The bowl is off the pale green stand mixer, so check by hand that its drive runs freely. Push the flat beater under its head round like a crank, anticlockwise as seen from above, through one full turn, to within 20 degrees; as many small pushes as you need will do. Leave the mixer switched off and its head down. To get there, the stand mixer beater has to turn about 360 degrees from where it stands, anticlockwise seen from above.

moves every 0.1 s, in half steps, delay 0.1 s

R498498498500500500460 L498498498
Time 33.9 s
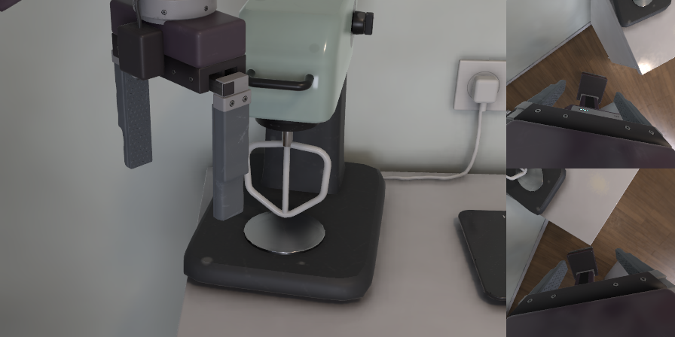C527 R484583404500600500567500426110e439546370 L415571452500600500567500426110e367536427

R499506508504502496460
R500518522507506491460
R500528538512512485460
R504538552518514478460
R504544558519516474460
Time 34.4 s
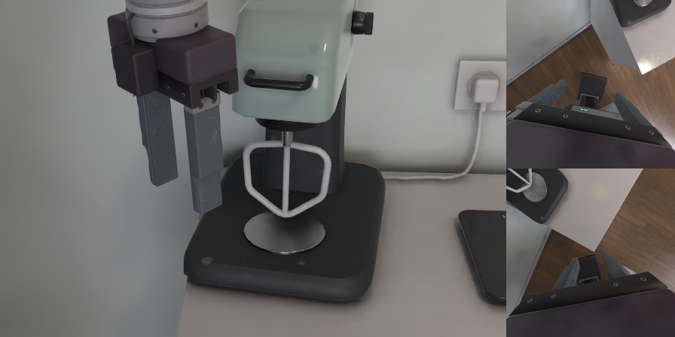C527 R484588410508599506562500422039e434541368 L415571452500600500567500426110e367536427

R507544562521516472471
R509544563521514470500 L498500500
R509546563521512470500
R509546565519510470500
R509544565519510468500
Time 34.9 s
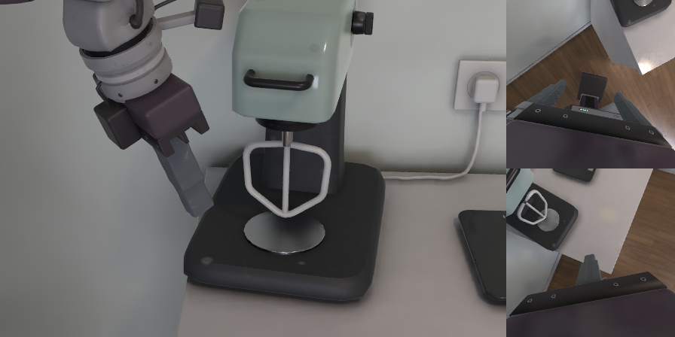C527 R487601427535592520552499414000e422535365 L415571453500600500567500426110e367536427

R509542565519506468500
R507540564519504470500
R506536558517502472500
R505532552515498474500
R505528548514496476500
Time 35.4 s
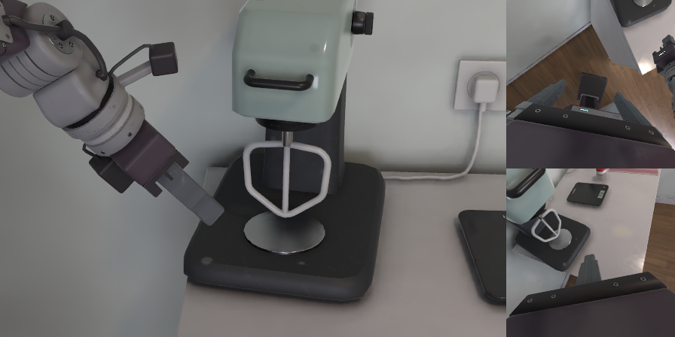C527 R489613443558575530547499412000e419537371 L415571453500600500567500426110e367536427

R503524544512496481500
R504522542512496481500
R504522540512496481500
R505524544512496481500
R505526548512494479500
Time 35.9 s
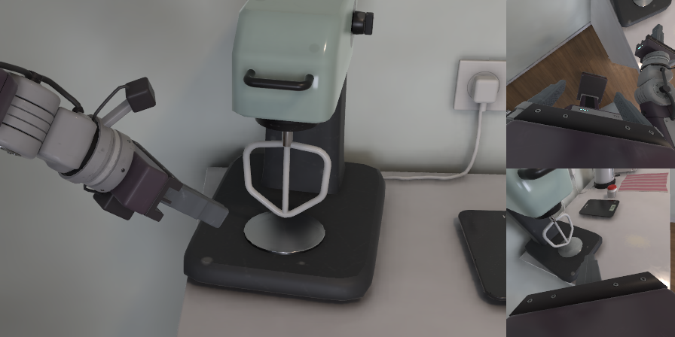C527 R491620454569561540550500413000e420542379 L415571453500600500567500426110e367536427

R508530553515492474500
R509532561519488472500
R505532564519486474500
R504528558518488476500
R503522546516490480500
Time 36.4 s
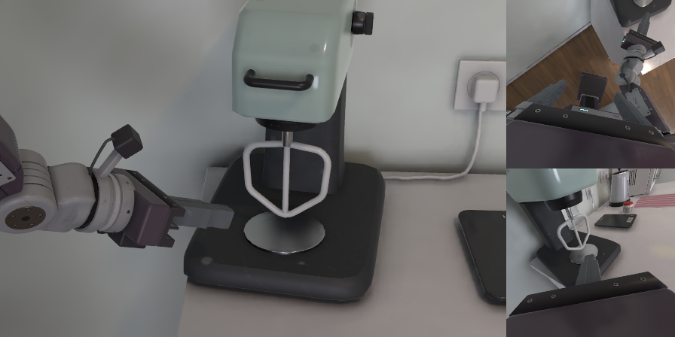C527 R492629470576539553557500418000e423554393 L415571453500600500567500426110e367536427

R501514532512492485500
R502506518507496489500
hold
hold
hold
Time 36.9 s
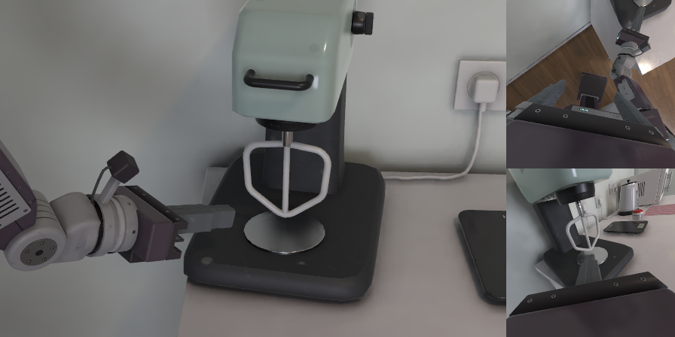C527 R493632476577527558560500420000e425564399 L415571453500600500567500426110e367536427

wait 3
R500496496
hold
hold
R498498502
R498498516
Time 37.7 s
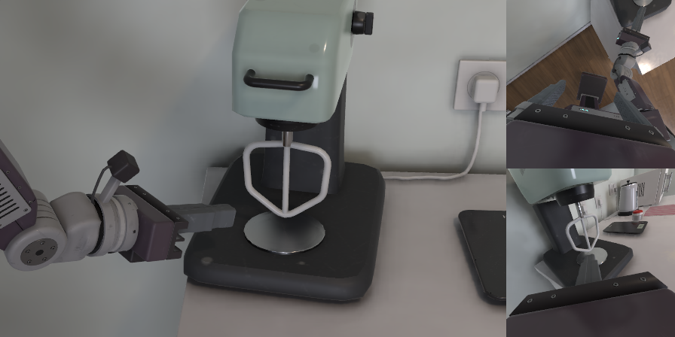C527 R493632476577527558560500420000e425564399 L415571453500600500567500426110e367536427

R496498537
R494502561
R494502575
R496500575500498500500
R503498564
